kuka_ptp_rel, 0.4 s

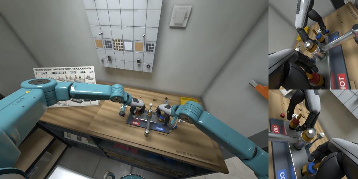R joints 50 33 -60 112 37 -70 28, 469 -72 80, 1 -1 -100, 79 61 0, 34, tips 15 22 124, 24 71 125, 6 70 125. L joints 80 41 -96 107 62 -42 18, 467 80 78, 0 1 -100, -56 83 1, 33, tips 15 -22 124, 24 -71 126, 6 -70 125. Torso joints 316. Base. Camera 146 20 577, 72 18 -67, 24 -97 0

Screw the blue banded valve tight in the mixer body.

R: PTP_REL {A1 9.00, A2 -0.27, A3 -3.68, A4 -15.74, A5 37.95, A6 4.79, A7 -55.68}
R: GRIP(32.8)
L: PTP_REL {A1 -9.45, A2 -6.97, A3 8.03, A4 7.07, A5 -28.57, A6 -32.70, A7 50.60}
L: GRIP(33.6)
